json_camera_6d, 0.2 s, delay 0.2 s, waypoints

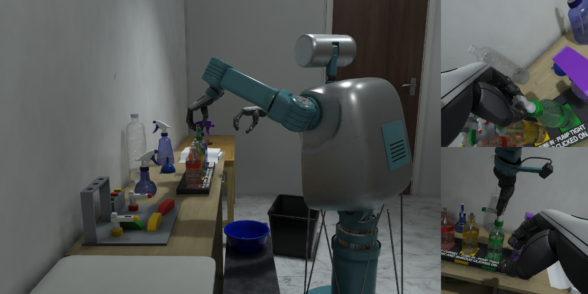R 96 -80 1673, -40 86 -31, -91 -37 16, 32, tips 15 24 124, 21 70 125, 4 71 125. L -93 -81 1616, 2 100 7, 100 -3 8, 12, tips 16 -33 124, 24 -60 126, 6 -60 125. Base. Camera 1225, -2 -98 -21
{"right": {"position": [0.096, -0.080, 1.673], "rotation": [-0.022, -0.348, -0.937, -0.915, -0.371, 0.160], "gripper": 0.032, "thumb": [0.015, 0.024, 0.124], "index": [0.021, 0.070, 0.125], "middle": [0.004, 0.071, 0.125]}, "left": {"position": [-0.093, -0.081, 1.616], "rotation": [-0.079, -0.067, 0.995, 0.997, -0.026, 0.078], "gripper": 0.012, "thumb": [0.016, -0.033, 0.124], "index": [0.024, -0.060, 0.126], "middle": [0.006, -0.060, 0.125]}, "base": [0.000, 0.000, 0.000]}

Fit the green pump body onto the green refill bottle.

{"right": {"position": [0.096, -0.080, 1.673], "rotation": [-0.025, -0.346, -0.938, -0.913, -0.375, 0.163], "gripper": 0.032, "thumb": [0.015, 0.023, 0.124], "index": [0.021, 0.070, 0.125], "middle": [0.004, 0.071, 0.125]}, "left": {"position": [-0.094, -0.081, 1.616], "rotation": [0.563, -0.039, 0.826, 0.824, 0.109, -0.556], "gripper": 0.000, "thumb": [0.017, -0.052, 0.118], "index": [0.022, -0.050, 0.123], "middle": [0.006, -0.053, 0.122]}, "base": [0.000, 0.000, 0.000]}
